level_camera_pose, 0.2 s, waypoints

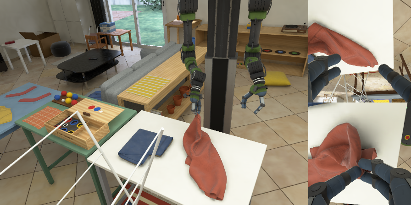R 194 866 1250, 3 98 -18, 51 14 85, 0, tips 0 -6 141, 12 7 144, -12 7 145. L 479 769 1113, -39 88 -27, 58 0 -82, 60, tips 0 39 145, 12 -38 146, -12 -38 146. Base. Camera 1852, -5 52 85, 100 9 0
R548717562503598482551514585000t500500500i500500500m500500500 L620692528461588473558500418060t500500500i500500500m500500500 B500500500

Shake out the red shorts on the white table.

R548727571501600491554507584000t500520488i500483491m500483491
